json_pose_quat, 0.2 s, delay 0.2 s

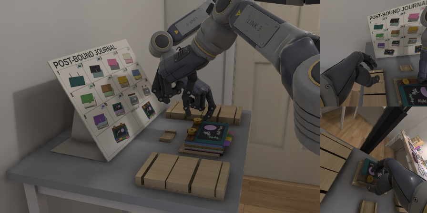R 449 -44 71, 0 0 -100, -98 18 0, 41, tips 15 19 124, 23 75 126, 7 75 125, -10 40 66, -21 39 59. L 462 157 191, 9 -33 -94, -96 -30 1, 26, tips 15 -26 124, 24 -67 125, 6 -68 125, -10 -40 66, -21 -39 59. Base. Camera 281 813 414, 30 -89 -34, -95 -31 -3
{"right": {"position": [0.449, -0.044, 0.071], "rotation": [0.002, 0.639, -0.769, 0.001], "gripper": 0.041, "thumb": [0.015, 0.019, 0.124], "index": [0.023, 0.075, 0.126], "middle": [0.007, 0.075, 0.125], "ring": [-0.010, 0.040, 0.066], "little": [-0.021, 0.039, 0.059]}, "left": {"position": [0.462, 0.157, 0.191], "rotation": [0.107, 0.793, -0.584, 0.137], "gripper": 0.026, "thumb": [0.015, -0.026, 0.124], "index": [0.024, -0.067, 0.125], "middle": [0.006, -0.068, 0.125], "ring": [-0.010, -0.040, 0.066], "little": [-0.021, -0.039, 0.059]}, "base": [0.000, 0.000, 0.000]}

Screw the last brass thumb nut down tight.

{"right": {"position": [0.449, -0.044, 0.057], "rotation": [0.002, 0.640, -0.768, 0.000], "thumb": [0.015, 0.018, 0.125], "little": [-0.022, 0.040, 0.059]}, "left": {"index": [0.024, -0.068, 0.125]}}
